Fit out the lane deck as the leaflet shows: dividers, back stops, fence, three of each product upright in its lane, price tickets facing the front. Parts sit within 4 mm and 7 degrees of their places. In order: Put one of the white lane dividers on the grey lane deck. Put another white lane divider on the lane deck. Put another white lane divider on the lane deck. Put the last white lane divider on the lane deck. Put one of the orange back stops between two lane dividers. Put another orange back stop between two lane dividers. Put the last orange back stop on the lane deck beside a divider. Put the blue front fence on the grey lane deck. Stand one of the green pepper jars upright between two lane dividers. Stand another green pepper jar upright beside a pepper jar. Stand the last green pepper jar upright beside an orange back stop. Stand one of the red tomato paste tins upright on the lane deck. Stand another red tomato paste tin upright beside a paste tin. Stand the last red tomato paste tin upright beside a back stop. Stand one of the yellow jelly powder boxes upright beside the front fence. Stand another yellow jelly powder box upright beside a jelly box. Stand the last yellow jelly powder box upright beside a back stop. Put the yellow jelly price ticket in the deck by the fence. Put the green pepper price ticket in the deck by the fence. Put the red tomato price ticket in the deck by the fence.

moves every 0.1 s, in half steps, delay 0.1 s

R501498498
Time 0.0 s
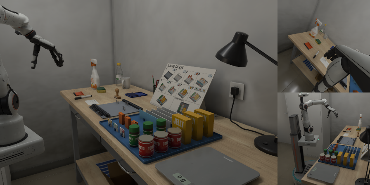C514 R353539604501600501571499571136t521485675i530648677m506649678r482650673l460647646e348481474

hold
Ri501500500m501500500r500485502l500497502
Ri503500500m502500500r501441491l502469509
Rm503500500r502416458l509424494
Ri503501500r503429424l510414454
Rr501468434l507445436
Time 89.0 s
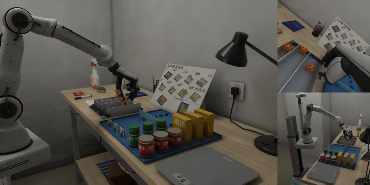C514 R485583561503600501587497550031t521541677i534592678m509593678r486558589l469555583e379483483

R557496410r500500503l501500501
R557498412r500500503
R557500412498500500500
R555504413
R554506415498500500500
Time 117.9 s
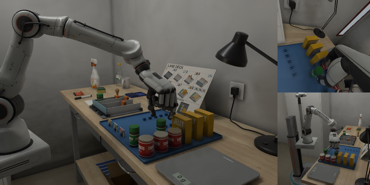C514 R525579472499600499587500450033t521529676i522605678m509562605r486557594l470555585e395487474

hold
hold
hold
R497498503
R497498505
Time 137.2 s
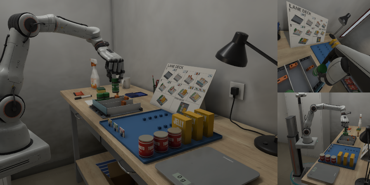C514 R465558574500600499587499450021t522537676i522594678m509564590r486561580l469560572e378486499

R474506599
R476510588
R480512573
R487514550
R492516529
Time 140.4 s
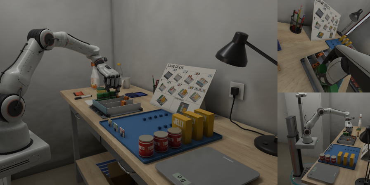C514 R457585603500600500587500450021t522537676i522594678m509564590r486561580l469560572e384501522

R501506498
R501506496
R499504496
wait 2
Rt501506499i500494499
R499502496t500499500i500499500
Ri500501500
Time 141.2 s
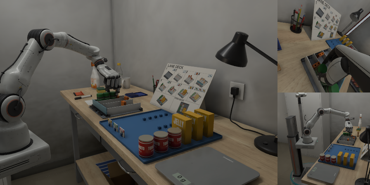C514 R457586603500600501587500451021t522537676i522595678m509564590r486561580l469560572e384501523

R499500496t500498500i500502500
Rt500498500i500502500
Rt500497500i500503500
R500494498t500492500i500508500m500499506r500499502l501498504
R500490498t500488500i500513500m500498510r500497509l500498504
R499474496m500498511r500499507l501497508
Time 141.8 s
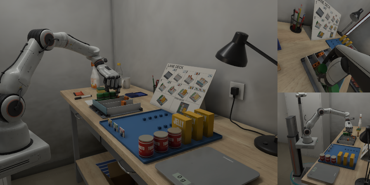C514 R457586603500600500587500450028t522532677i522600678m509564591r486560580l469559573e384501523

R503458493m500500508r500499504l500499505
R508444473500498500500m500500505r500500503l500500505
R516446445500496502500m500500503l500500502
R524458418504494499500m500500502r500500503l501500502
R528480401504494499500r500500503l501500502
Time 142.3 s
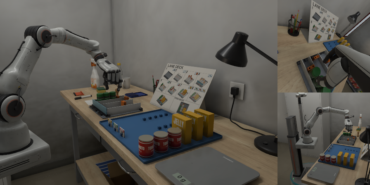C514 R459575598500600501588500452043t522522677i522610678m509562604r486558589l469557581e382496516

R530492392504494499500
R531496390502494500500r500500503l500499502
R532496392501494498500r500499502
R530498394501494498500
R528498395501494498500l501500501
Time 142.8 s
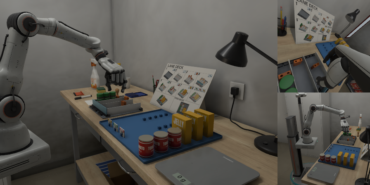C514 R467573570501600504591501458043t522522676i522611678m509562605r486558593l469556584e377484494

R530496394503494497500
R530498394503494497500
R529498397501494498500
R530498394501494498500
R532498392501494498500
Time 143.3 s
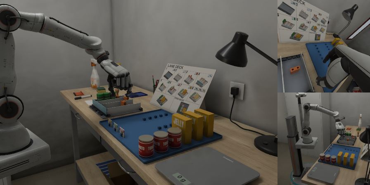C514 R476573541501600508593502464043t522522676i522611678m509562605r486557594l470556585e368480477

R530498394501494498500
R530498394501494498500
R530498394503496497500
R530498394503496497500
R531498396501494498500
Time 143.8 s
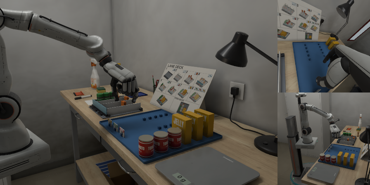C514 R484573512502599512596502471043t522522677i522611678m509562605r486557594l470556585e359480470

R533500396501494498500
R531502396501494498500
R532502392501494498500
R532502394501494498500
R529504398501494498500
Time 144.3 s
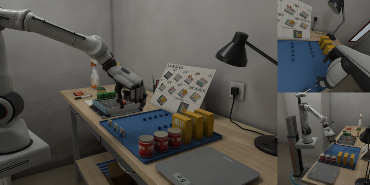C514 R493573483502599515597502477043t522522677i522611678m509562605r486557594l470556585e360480470

R531506396503494495500
R531508396503494495500
R530512394501494498500
R528514401501494498500
R526518410501494498500
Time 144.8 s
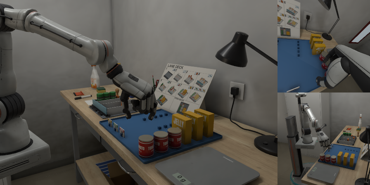C514 R502575454502598518599501484043t522522676i522611678m509562605r486557594l470556585e372480467

R521522425
R515526449500498498500
R508526471
R501516487
hold
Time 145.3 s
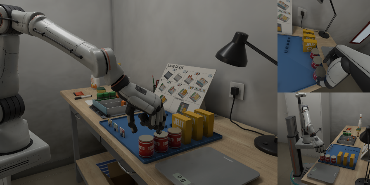C514 R508582436502598520599500487043t522522676i522611678m509562605r486557594l470556585e384483460

R499498502
hold
hold
hold
R497498503
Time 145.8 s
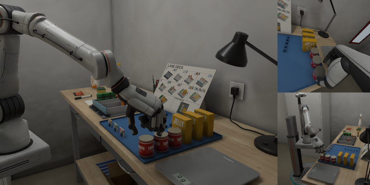C514 R508583435503598520599500487043t522522676i522611678m509562605r486557594l470556585e384483460

R495500505
hold
hold
hold
R498504500
R496512501
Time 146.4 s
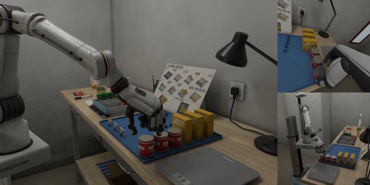C514 R507583436503598519599500487043t522522676i522611678m509562605r486557594l470556585e384483460

R496518501
R498520499
R498520500
R498520500
R498516500
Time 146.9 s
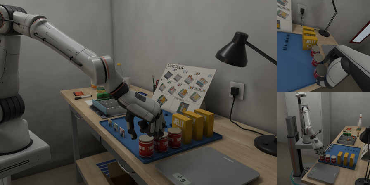C514 R507588436503598520599500487043t522522676i522611678m509562605r486557594l470556585e385484460

R498512500
R499504502
hold
hold
hold
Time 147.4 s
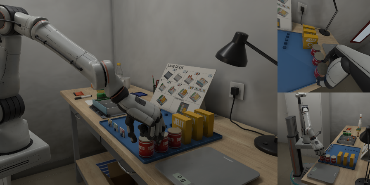C514 R507590436503598520599500487043t522522676i522611678m509562605r486557594l470556585e386484459

Rt500506500i500495500
hold
Rt500506500
Rt500505500i500496500
Ri500496500
Rt499499500i499496500
Rt500498500i500496500
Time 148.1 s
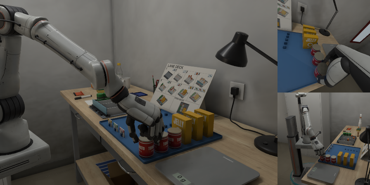C514 R507590436503598520599500487033t522529677i522604678m509562605r486557594l470556585e386484459

Rt500506499i500495499r500500499l500500499
Rt501514498i501489498m500500496r500500496l500500496
Rt501519497i502484497l501500496
R498488500m500500495r500500496l501501496
R498470500t501518497i502483497m500500495r500500496l501501496
R497446507r500500496
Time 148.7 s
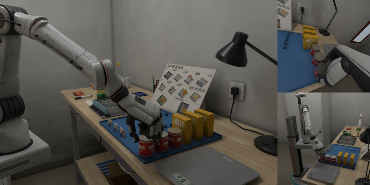C514 R507589436503598519599500487030t521531677i522601678m509562600r486557589l470556580e386484459

R494428518m500500496r500501496l500501497
R485428543m500500496r499501496l500501497
R474452574
R469472596i502483496m500500496r499501496l500501497
R467480604m500501496l500501497
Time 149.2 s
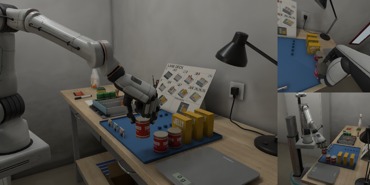C514 R503574448503598519599499487030t521531677i522601678m509562594r486558583l470558575e376481465

R467486602
R467490602502498501500t502518496m500502498r500502498
R465492605
R467492602
R465494605
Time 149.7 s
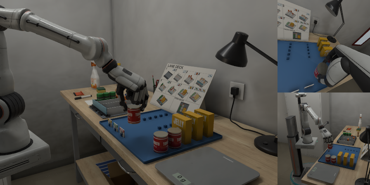C514 R494571477503598520599499487031t521531677i522601678m509564589r486560580l469559573e361480470

R467496602
R467496602
R467496602
R467498602
R467500602
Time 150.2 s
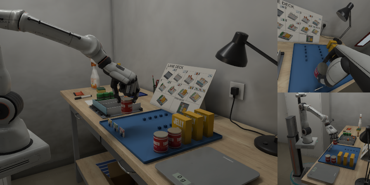C514 R485570505503598519599499487031t521531676i522601678m509564589r486560580l469559573e353480469

R467498604
R467500602
R469500602
R469500602
R468500600
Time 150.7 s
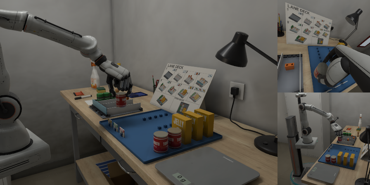C514 R476571534503598520599499487031t521531676i522601678m509564589r486560580l469559573e356480467

R466502601
R467502604
R467502604
R466504601
R466506601
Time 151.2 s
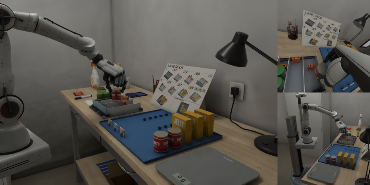C514 R467571563503598520599499487031t521531676i522601678m509564589r486560580l469559573e364480474

R470508591
R473508585
R480512562
R485516543
R492514520
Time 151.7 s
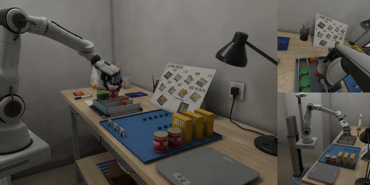C514 R460575586503598520599500487031t521531676i522601678m509564589r486560580l469559573e371482487

R497506505
R499498496502500500500t503517496i501483496r499501499
hold
hold
hold
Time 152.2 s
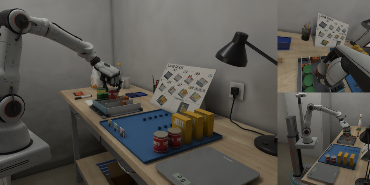C514 R459576587503598521599500487031t522531676i521601678m509564589r485560579l469559573e372483490

hold
R501498496
R503498493
Rt500518497r500501500
hold
hold
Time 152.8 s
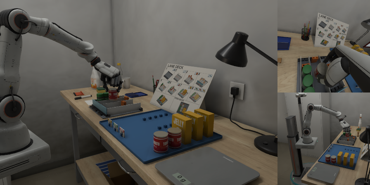C514 R460576587503598521599500487031t522531676i521601678m509564589r485561579l469559573e372483489

R498500499
R497502497
R497508497
R497514497
R499524496
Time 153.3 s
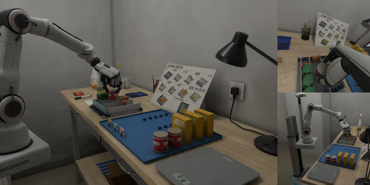C514 R459578587503598521599500488031t521531677i521601678m509564589r486561580l469559573e372483489

R500528498
R500528498
R500526498
R499522496
R499516496
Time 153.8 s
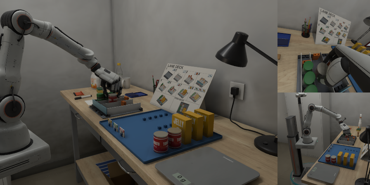C514 R459586587503598521599500488031t521531677i521601678m509564589r486561580l469559573e374483492

R500508498
R500508498
R500506498
R499506496
hold
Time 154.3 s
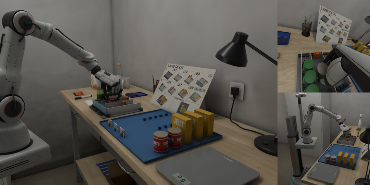C514 R459589587503598521599500488031t521531677i521601678m509564589r486561580l469559573e374484493

hold
Rt500513498i502487498
Rt500505499i501496499
Rt500499500i500501500
R500500498t500499500i500501500
Rt500498500i500501500
Rt500498500i500502500
R499496496t500494500i500506500m500499502r500499502l500499502
R499490496t500493500i500508500m500499508r500500505l501498505
R500476498t500495500i500506500m500499508r500498505l500498504
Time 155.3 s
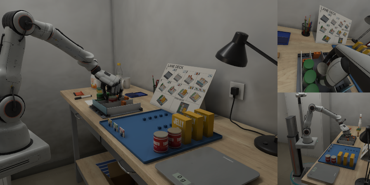C514 R459589587503598521599500487039t521525677i521607678m509564591r486560581l469558574e374484493

R501460496m500500509r500497509l501498508
R509446479m500499507r500498507
R523446458502502501500m500499507r500499507l501499506
R538458434504504501500r500500503
R548476415504504499500r500500502
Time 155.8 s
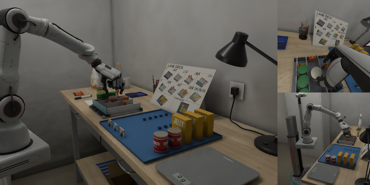C514 R463578581503597522599500486044t522521677i521611678m509562604r486558592l469555583e372482487

R552484406504506499500r500500501
R551488404504506499500
R549492404503506497500
R551494404501506498500
R552494406501506498500
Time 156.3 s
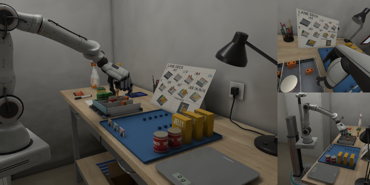C514 R477575555505596526598500482044t522521677i521611678m509562605r486557593l469555584e367480476

R552496406501506498500
R550496408503506497500
R550498408503506497500
R552498406501506498500
R552498406501508498500
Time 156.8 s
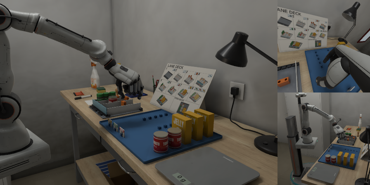C514 R492574530507595529597500478044t522521677i521611678m509562605r486557593l469555584e365480473

R550498408503508497500
R548500408503506497500
R552500406501506498500
R552498406501506498500
R550498408503506497500
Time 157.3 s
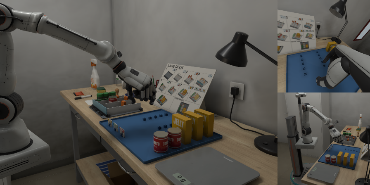C514 R506574504510594532596500472044t522521677i521611678m509562605r486557593l469555584e370480472

R552500406503506497500
R552500406503506497500
R550500408501506498500
R550498406501506498500
R549500410503506497500
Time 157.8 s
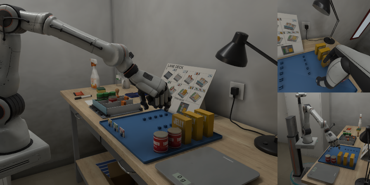C514 R521574478512593535595500468044t522521677i521611678m509562605r486557593l469555584e381482469

R550502408503508497500
R549506410
R541518422501506498500
R531532441
R519538467501504498500
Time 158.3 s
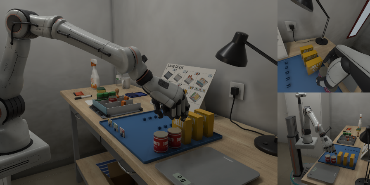C514 R534577455514592537593500464044t522521677i521611678m509562605r486557593l469555584e395487462

R507534486
R500520498
hold
R497498503
hold
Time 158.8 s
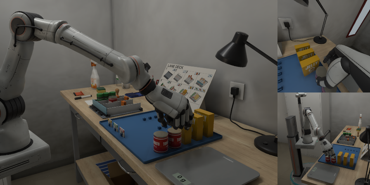C514 R536583452515591538593500462044t522521677i521611678m509562605r486557593l469555584e400490460

hold
hold
R497498503
R497498505
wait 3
R496504499
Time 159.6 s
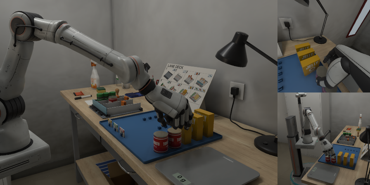C514 R536583452515591537593500462044t522521677i521611678m509562605r486557593l469555584e400489460

R493510497498500500500
R496514499
R498514500
R498516500
R498514500
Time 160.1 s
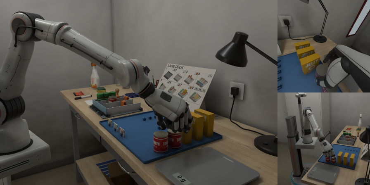C514 R535587452515592537593500462044t522521677i521611678m509562605r486557593l469555584e400490460

R498512500
R496510501
R496506501
hold
hold
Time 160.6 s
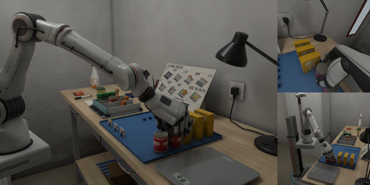C514 R535590452515592537593500462044t522521677i521611678m509562605r486557593l469555584e402490460

Rt500504500i500497500
Rt500506500i500495500
hold
Rt500505500i500495500
Rt500504500i500495500
Rt499504500
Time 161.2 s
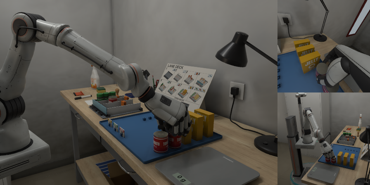C514 R535590452515592537593500462034t522528677i521605678m509562605r486557593l469555584e402490460

Rt500504500i500496500
Rt500502500i500498500
Rt501508499i501491499m500500497r500500498l501500498
Rt501515497i502485497m500499495r500500496l501501496
R498494500t501517496i502483496r500500496
R498478500t501519496i502482496m500500495r500500496l501501496
R497458503m500500495r500500496l501501497
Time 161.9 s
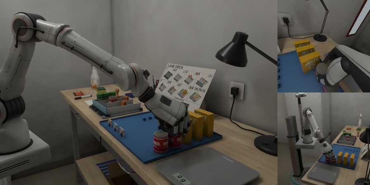C514 R535590452515592537593500462029t522531677i522601678m509561601r486557590l470556581e402490460

R489436515r500501496l501501497
R478424530m500500496r500501496l500501497
R463430550m500500496r500501496l500501497
R449442570
R441456582m500501496r500501496l500501497
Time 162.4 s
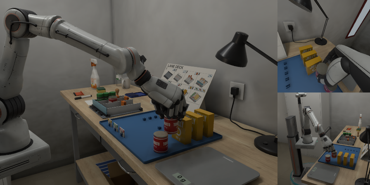C514 R531574458516592537593499462029t521531676i521601678m509562594r486558584l470558576e392486463

R440468584
R439476589
R438480587m500502499r499502499l500501499
R438484585
R436488587
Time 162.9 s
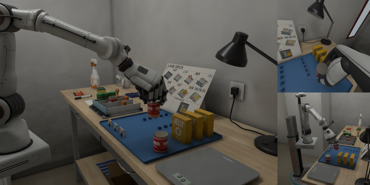C514 R515566481516592536592499462030t521531676i521601678m509563590r486559580l469559573e373480470

R437492589
R437494589
R439494589
R439496589
R437498589
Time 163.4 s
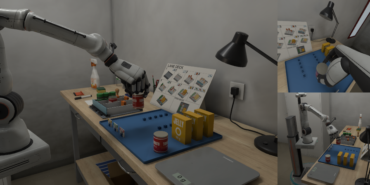C514 R498564505517592536592498462031t521531676i521601678m509564589r486561580l469560572e357480469

R437500589
R438500587
R438502587
R437500589
R437502589
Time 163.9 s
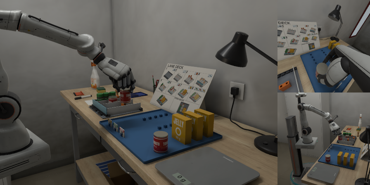C514 R481563529517592536592498462031t521531676i521601678m509564589r486561580l469560572e351480465

R438504587
R439504589
R437504589
R438504587
R439506589
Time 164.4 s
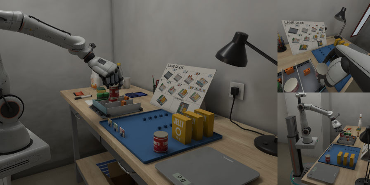C514 R464564553517591537592498462031t521531676i521601678m509564589r486561580l469560572e355480464

R440508584
R448510574
R454512564
R466518547
R480520527
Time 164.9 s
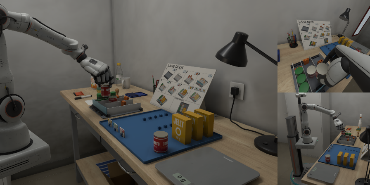C514 R448566575516591537592499462031t521531676i521601678m509564589r486561580l469560572e361480471

R492512510
hold
R500498498
R500498498
hold
